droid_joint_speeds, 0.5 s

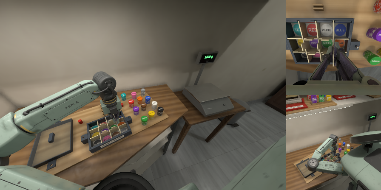R joints -58 99 74 127 -107 -97 106, 588 -44 908, 1 0 -100, 4 -100 0, 2. Torso joints 615. Base. Camera 232 -38 1355, 69 -34 -64, -44 -90 0

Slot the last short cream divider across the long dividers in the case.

[0.00, -0.04, 0.06, 0.02, 0.07, 0.02, -0.01, 1.00, 0.000, 0.000, 0.000, 0.000]
